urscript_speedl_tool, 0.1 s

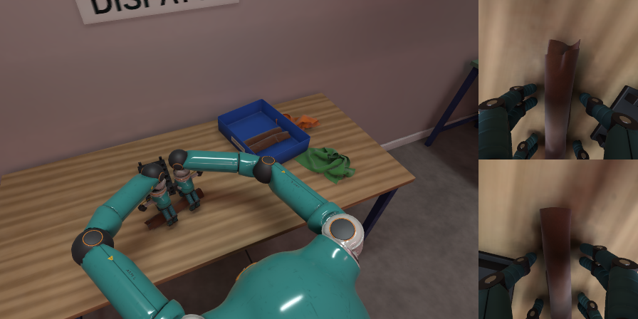R -197 957 691, 0 100 1, 67 0 -74, 66, tips 0 -42 145, 12 41 147, -12 40 146. L -273 958 623, 0 100 0, -67 1 74, 65, tips 0 42 145, 12 -41 147, -12 -40 147. Base. Camera 977, 1 72 69, 100 -1 0

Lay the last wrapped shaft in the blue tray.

speedl(in_tool([0.000, -0.001, 0.004, 0.00, 0.00, 0.00]), a=5) # right
rq_move(121) # right
set_thumb([0.000, 0.000, 0.000]) # right
set_index([0.000, 0.000, 0.000]) # right
set_middle([0.000, 0.000, 0.000]) # right
speedl(in_tool([0.000, 0.000, 0.000, 0.00, 0.00, 0.00]), a=5) # left
rq_move(123) # left
set_thumb([0.000, 0.000, 0.000]) # left
set_index([0.000, 0.000, 0.000]) # left
set_middle([0.000, 0.000, 0.000]) # left
set_base([0.000, 0.000, 0.00])
